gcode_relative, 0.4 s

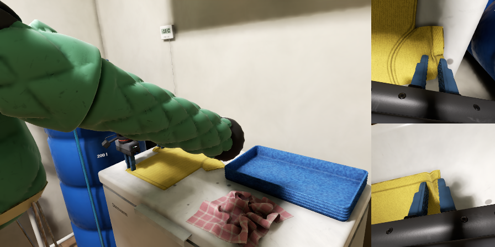R 562 245 14, 0 0 -100, 0 100 0, 18. L 788 312 14, 0 0 -100, 0 100 0, 18. Base. Camera 53 -635 504, 66 68 -31, 69 -72 -10

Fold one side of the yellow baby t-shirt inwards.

T1 G91 G1 X-0.2 Y-4.1 Z1.0 A0.0 B0.0 C0.0 S9.8
T2 G91 G1 X-0.2 Y-4.2 Z0.1 A0.0 B0.0 C0.0 S9.4
